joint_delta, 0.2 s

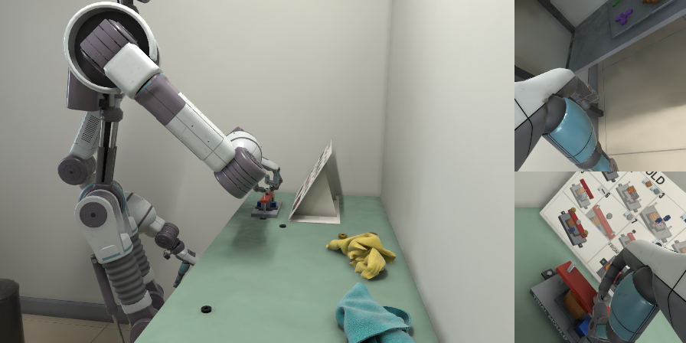R joints 52 9 -82 102 5 -93 79, 523 211 859, 6 -2 -100, 100 5 6, 9, tips 25 36 133, 28 76 136, 8 56 79. L joints -25 13 -5 88 -19 -23 26, 217 303 445, -6 16 -99, -100 -1 6, 119, tips 22 14 152, 30 -130 154, 6 -130 154. Torso joints 564. Camera 181 -1447 1281, 17 97 -20, 98 -18 0

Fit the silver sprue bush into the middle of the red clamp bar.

R498499498495497502500491t501511495i502486493m500500500 Lt500500500
